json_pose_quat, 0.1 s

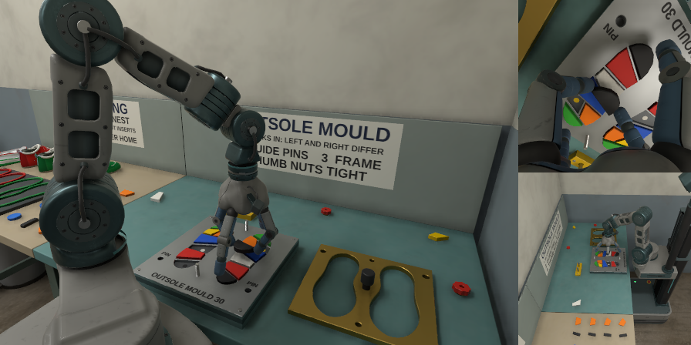R 385 -24 69, 1 0 -100, 1 100 0, 47, tips 0 -33 156, 97 0 156, 0 33 157, -97 0 156. Base. Camera -133 -315 450, 84 42 -34, 44 -90 0
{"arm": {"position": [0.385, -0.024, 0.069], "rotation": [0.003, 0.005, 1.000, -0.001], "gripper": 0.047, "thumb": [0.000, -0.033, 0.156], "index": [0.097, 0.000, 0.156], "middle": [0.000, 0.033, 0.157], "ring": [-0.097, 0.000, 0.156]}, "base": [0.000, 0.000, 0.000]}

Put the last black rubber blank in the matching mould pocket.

{"arm": {"position": [0.353, 0.025, 0.069], "rotation": [-0.001, -0.139, 0.990, -0.001], "gripper": 0.032, "thumb": [0.000, -0.027, 0.154], "middle": [0.000, 0.022, 0.153]}}
